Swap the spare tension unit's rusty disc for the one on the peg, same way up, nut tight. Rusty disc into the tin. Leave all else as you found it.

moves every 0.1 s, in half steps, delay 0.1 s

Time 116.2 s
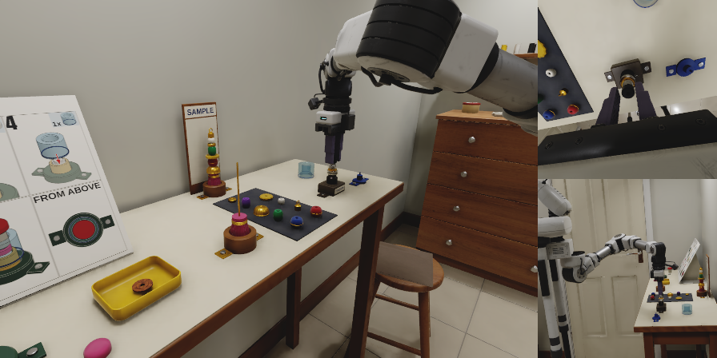C518 R540550433500600500552500585025e538486344

R500500500500380500500
R500500500500378500500e498502499
R500498500500378500500e498504499
R500500500501380498500e496514499
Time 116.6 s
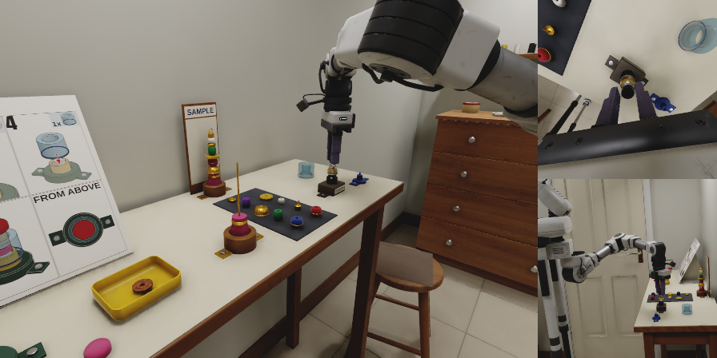C518 R540550433500600500471500596025e538487343

R498500499500380500488e500502500
R500500500500386500500
R500500500500398500500
R500500500500434500500e506484502
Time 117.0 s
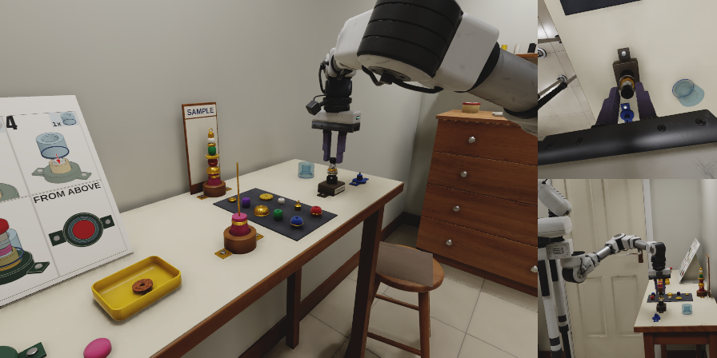C518 R540550433500600500412500548025e539485343

R500500500500472500500
R499500502
hold
R499500502500500500493
R499500502500500500504
hold
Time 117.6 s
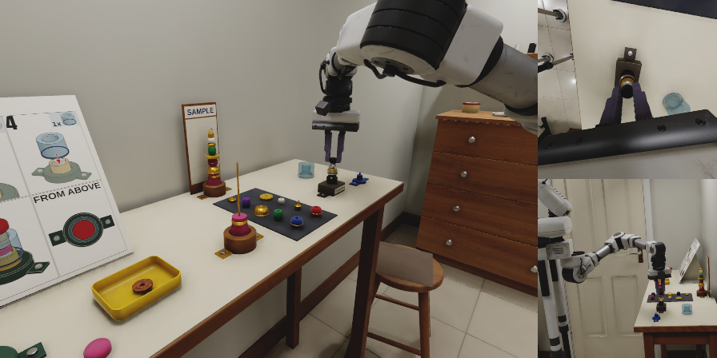C518 R540550433500600500407500536017e539484344

hold
R499500502500542500500
R499500502500582500500
R499500502500610500500
R498500499502616501500
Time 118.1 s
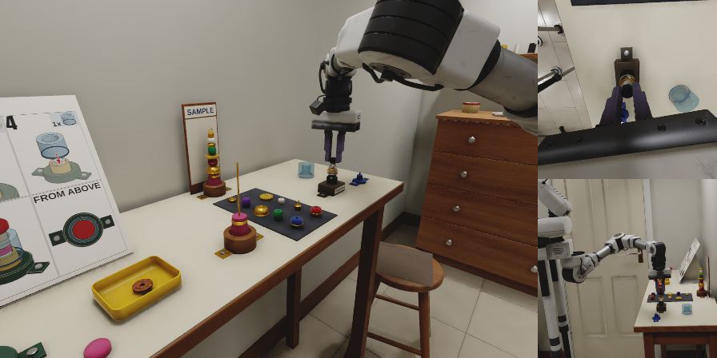C518 R540550433500600500425501566017e538488344

R498502499502622501500e488540496
R498502499500622500500
R500502500500620500500
R500502500500620500500
